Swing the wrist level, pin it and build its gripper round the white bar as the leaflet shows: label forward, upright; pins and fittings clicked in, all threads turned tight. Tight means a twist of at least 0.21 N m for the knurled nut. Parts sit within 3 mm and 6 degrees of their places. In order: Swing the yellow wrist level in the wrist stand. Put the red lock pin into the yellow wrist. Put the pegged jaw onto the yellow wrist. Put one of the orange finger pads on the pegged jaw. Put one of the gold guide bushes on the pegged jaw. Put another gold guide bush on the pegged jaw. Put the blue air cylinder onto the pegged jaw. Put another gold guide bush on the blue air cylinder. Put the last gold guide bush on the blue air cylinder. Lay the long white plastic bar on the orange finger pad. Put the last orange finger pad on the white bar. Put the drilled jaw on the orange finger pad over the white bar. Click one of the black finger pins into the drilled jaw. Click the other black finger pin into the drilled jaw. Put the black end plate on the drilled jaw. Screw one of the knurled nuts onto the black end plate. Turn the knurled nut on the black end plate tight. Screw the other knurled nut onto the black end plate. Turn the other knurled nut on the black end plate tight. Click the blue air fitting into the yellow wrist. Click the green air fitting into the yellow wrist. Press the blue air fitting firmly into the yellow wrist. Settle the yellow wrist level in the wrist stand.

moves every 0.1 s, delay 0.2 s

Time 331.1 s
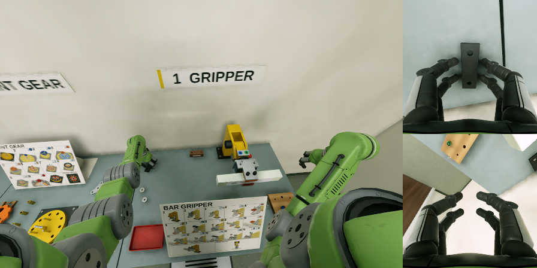C549 R623635324524594524429500571024t519480647i518520647m482520647r482480646e559611259 L409713368500600500402500521036t518525647i518473647m482473647r482526647e430616302

Lt500481493i500526490m500527490r500473490
Lm500525490
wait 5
L501499498
L501497498
L501492498
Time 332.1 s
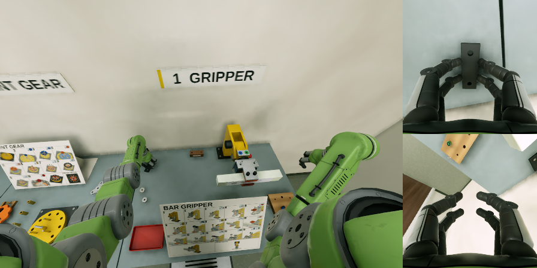C549 R623635324524594524429500571024t519480647i518520647m482520647r482480646e559611259 L409713368499600500402499521026t518521646i518479646m482479646r482521646e430616301

L500486499
L500484498
L500484499
L500487499
L500491499
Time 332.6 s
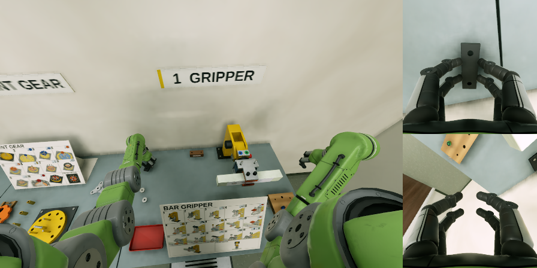C549 R623635323524594524429500571024t519480647i518520647m482520647r482480646e559611259 L409708367499600500402499521026t518521646i518479646m482479646r482521646e432618298

L500495499
L500497499
hold
hold
L506494499500501500500
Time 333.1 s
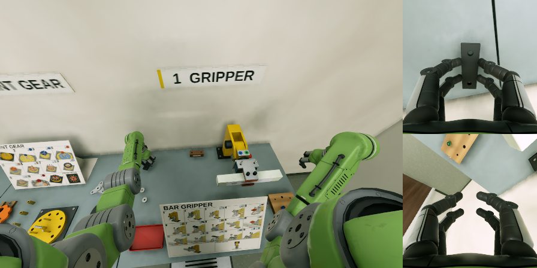C549 R623635323524594524429500571024t519480647i518520647m482520647r482480646e559611259 L409704367500600500402500521026t518521646i518479646m482479646r482521646e432618297

L513488501500502500500
L524479504500505500500
L534471507500507499500
L540466508499508499500
L542464508499509499500
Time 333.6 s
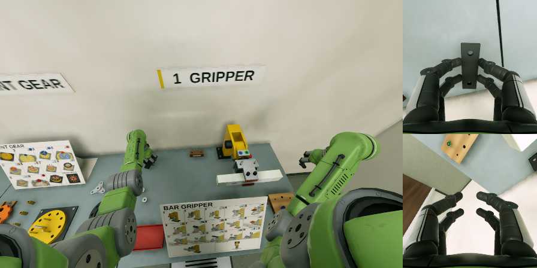C549 R623635323524594524429500571024t519480647i518520647m482520647r482480646e559611259 L415700368500600500403500525026t518521646i518479646m482479646r482521646e435618296

L543463508499509499500
L543463508500509499500
L543463508500509499500
L543464507499509499500
L544464506499509499500
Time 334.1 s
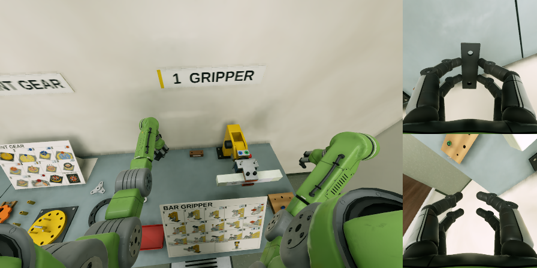C549 R623635323524594524429500571024t519480647i518520647m482520647r482480646e559611259 L437681373500600500408500540026t518521646i518479646m482479646r482521646e444613296

L545465504499509499500e519485507
L545466501500510499500
L546467499500510500500
L547469496499510500500
L548470494499510499500
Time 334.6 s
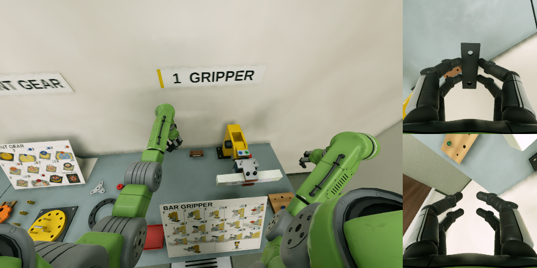C549 R623635323524594524429500571024t519480647i518520647m482520647r482480646e559611259 L460663376501600500416501554026t518521646i518479646m482479646r482521646e454606299

L548471492500511499500
L548473489500511499500
L547475487499511500500
L548475485500511500500
L548477483500511500500
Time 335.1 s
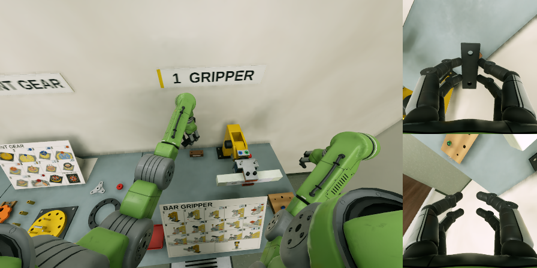C549 R623635323524594524429500571024t519480647i518520647m482520647r482480646e559611259 L486648373501600499428501570026t518521646i518479646m482479646r482521646e466597299

L548479481500511499500
L547480478500512499500
L546482475500512500500
L545484472501512500500
L545487469501512500500
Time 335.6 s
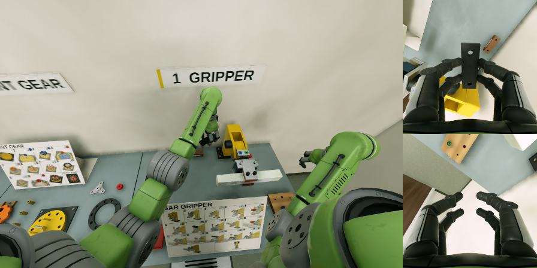C549 R622635323524594524429500571024t519480647i518520647m482520647r482480646e559611259 L512636364500600500444500583026t518521646i518479646m482479646r482521646e478589296

L543490466500513500500e521498485
L542492464500513500500
L541495462501513500500
L540495461501513500500
L538497460501513500500
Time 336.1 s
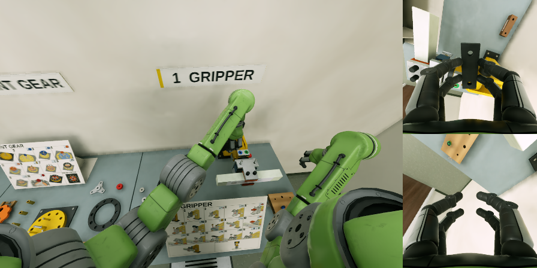C549 R622635324524594524429500571024t519480647i518520647m482520647r482480646e559611259 L536629348499600501465499594026t518521646i518479646m482479646r482521646e489586289

L537496461501512499500
L531498467501510499500
L524499475501508500500
L514503485500505500500
L505506493
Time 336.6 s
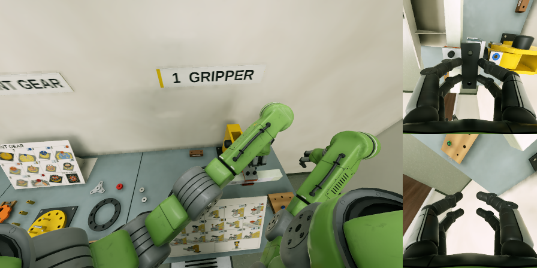C549 R622635324524594524429500571024t519480647i518520647m482520647r482480646e558611260 L556628328500600504486496599026t518521646i518479646m482479646r482521646e498586279

L500504498500501499500
hold
hold
L499499498
hold
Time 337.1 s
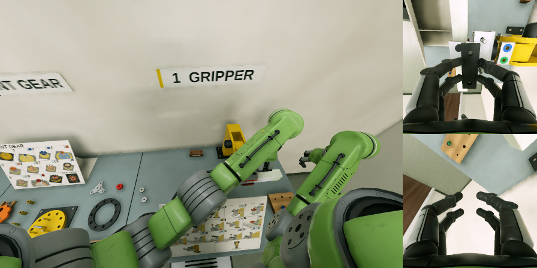C549 R622635324524594524429500571024t519480647i518520647m482520647r482480646e558611259 L560630325500600504492496600026t518521646i518479646m482479646r482521646e500587277

hold
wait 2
L498499499
L497499498
hold
hold
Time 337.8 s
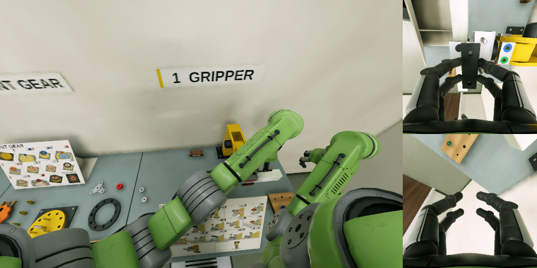C549 R622635324524594524429500571024t519480647i518520647m482520647r482480646e559611259 L560630325500600504491496600026t518521646i518479646m482479646r482521646e500587277

hold
hold
hold
L499499499
hold
Li500524491r500474489
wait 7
L495499504
L491498510
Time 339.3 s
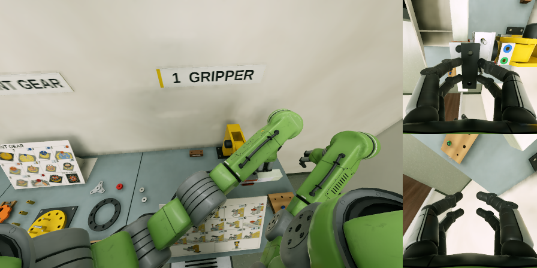C549 R622635324524594524429500571024t519480647i518520647m482520647r482480646e559611260 L560630324500600504491496600026t518521646i518479646m482479646r482521646e499587277

L489498514
L488499514
L491501509
L496504502
L499505499
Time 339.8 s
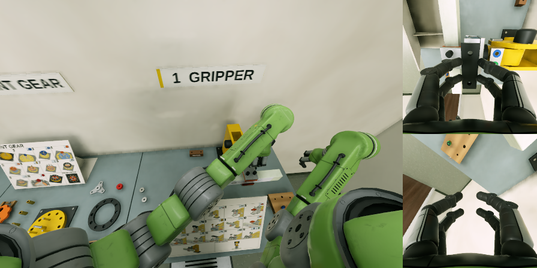C549 R622635324524594524429500571024t519480647i518520647m482520647r482480646e559611259 L555630331500600504491496600026t518521646i518479646m482479646r482521646e498587280

L499506498
L499506499
L499508499
L499508500
L499509499
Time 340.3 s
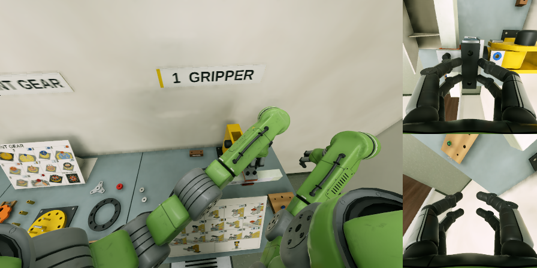C549 R622635324524594524429500571024t519480647i518520647m482520647r482480646e558611260 L555633331500600504491496600026t518521646i518479646m482479646r482521646e497589280

L499508499
L498508498
L498507499
L499506499
hold
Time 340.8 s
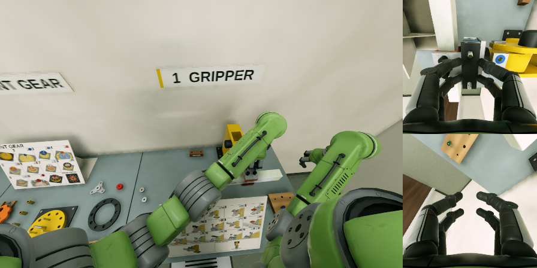C549 R622635324524594524429500571024t519480647i518520647m482520647r482480646e559611259 L555638331500600504491496600026t518521646i518479646m482479646r482521646e497592280

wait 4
Lt500491497i500513496m500513496r500486495
Lt500500501i500501500m500501500r500499500
Lt500501500i500499500m500499500r500501500
Lt500501500i500499500m500499500r500501500
Lt500502499i500498500m500498500r500501500
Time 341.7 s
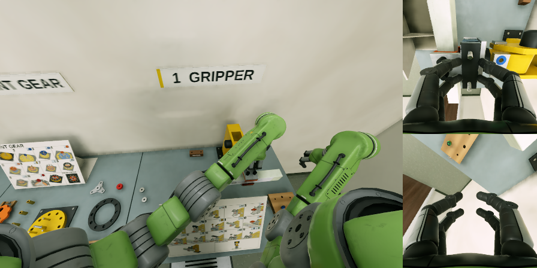C549 R622635324524594524429500571024t519480647i518520647m482520647r482480646e559611260 L555639331500600504491496600029t518523647i518478646m482478646r482522646e497593280

Li500497500m500498500r500502500
Lt500505500i500494500m500494500r500505500
Li500493501m500493501r500505500
Li500493501m500492501
Li500494501
Li500494501m500495501
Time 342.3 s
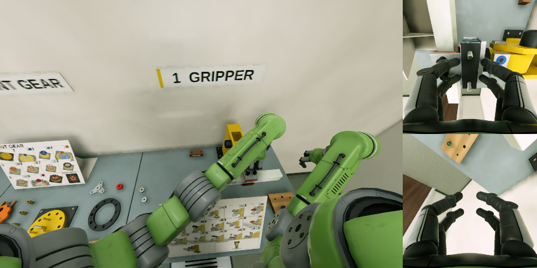C549 R622635324524594524429500571024t519480647i518520647m482520647r482480646e559611260 L555639331500600504491496600039t518528646i518473646m482473646r482528646e497593280

Lm500496501
Li500496501
hold
Li500497501
L499497498i500498501
L499490498i500498502m500498501
L495479501500498500500i500499501m500501500
L489470507500495500500i500503499m500503499e497483506
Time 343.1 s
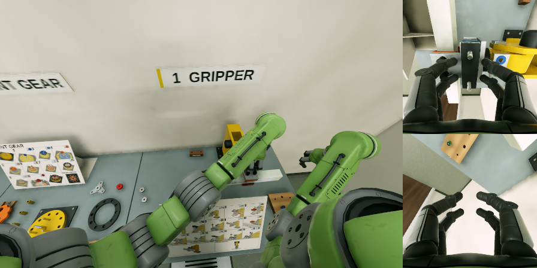C549 R622635324524594524429500571024t519480647i518520647m482520647r482480646e559611259 L555639331500600504491496600044t518529646i518469647m482468647r482529646e497593280

L480467516501490500500e495483510
Re500500500 L471469525501486500500m500502500e490481513
L464473530500484500500
L461476530500483500500i500501500
L458479528501482500500
